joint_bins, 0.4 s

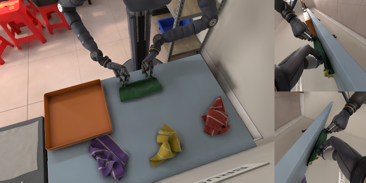R joints -41 38 -7 112 -43 20 -15, 348 -236 38, 93 1 -37, -1 100 0, 0, tips 14 49 123, 24 58 126, 6 62 125, -10 43 56, -22 42 51. L joints 21 24 -96 106 -57 -53 13, 350 -63 38, 93 1 -37, -1 100 0, 0, tips 15 -48 124, 24 -59 126, 6 -60 125, -10 -43 56, -22 -42 51. Torso joints 765. Base. Camera 829 -262 847, -44 10 -89, 28 96 -3

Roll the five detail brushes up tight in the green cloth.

128 117 132 121 128 139 117 0 128 128 128 128 128 128 128 128 128 128 128 128 128 128 128 126 127 128 123 119 127 133 0 128 128 128 128 128 128 128 128 128 128 128 128 128 128 128 128 128 128 128
